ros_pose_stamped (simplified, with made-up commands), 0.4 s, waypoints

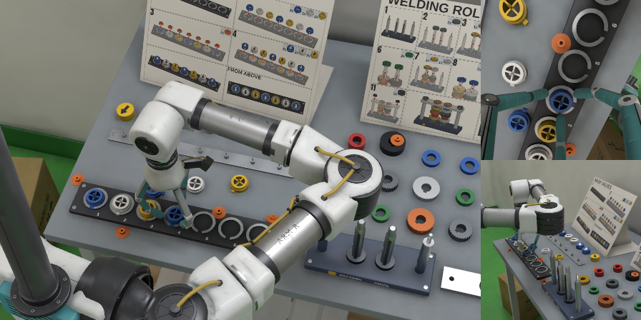R 368 0 31, 0 -1 -100, -100 1 0, 45, tips 0 -29 199, 25 15 199, -26 14 199. Base. Camera -313 -524 1468, 49 26 -83, 41 -91 -4
pose: {position: {x: 0.3676, y: -0.0003, z: 0.0307}, orientation: {x: 0.704, y: -0.710, z: 0.004, w: 0.001}}
gripper: {position: 0.0451}
thumb: {thumb_x: 0.0000, thumb_y: -0.0287, thumb_z: 0.1992}
index: {index_x: 0.0247, index_y: 0.0150, index_z: 0.1991}
middle: {middle_x: -0.0256, middle_y: 0.0142, middle_z: 0.1995}
base: {forward: 0.0000, left: 0.0000, turn_left: 0.000}

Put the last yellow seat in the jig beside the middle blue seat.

pose: {position: {x: 0.3748, y: -0.0042, z: 0.0595}, orientation: {x: 0.701, y: -0.713, z: 0.003, w: 0.001}}
gripper: {position: 0.0452}
index: {index_x: 0.0256, index_y: 0.0147, index_z: 0.1990}
middle: {middle_x: -0.0257, middle_y: 0.0143, middle_z: 0.1994}
base: {forward: 0.0000, left: 0.0001, turn_left: 0.000}
